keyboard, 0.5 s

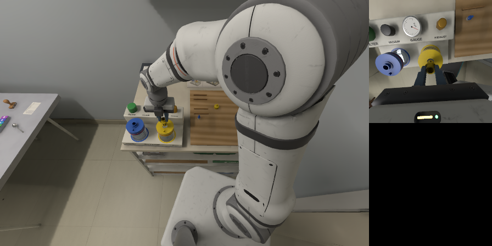R -96 522 358, 0 100 0, 100 0 -5, 21. Base. Head 20 57. Camera 717, 0 84 54, 100 0 0

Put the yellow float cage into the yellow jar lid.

> f13 s1 x21
